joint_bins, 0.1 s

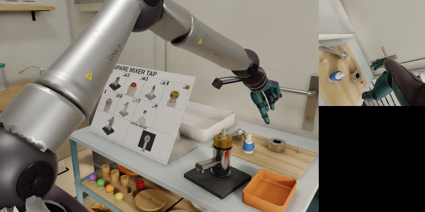R joints -9 55 -26 64 43 17 -56, 802 -71 155, 23 -36 -91, 95 28 13, 76, tips 15 2 125, 24 93 125, 6 93 125, -10 40 66, -21 39 60. Torso joints 680. Base. Camera -39 -345 462, 71 62 -32, 66 -75 -1

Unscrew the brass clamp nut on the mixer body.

103 140 92 136 128 140 176 186 128 132 128 128 126 128 128 126 128 128 128 127 128 128 127 128 128 128 128
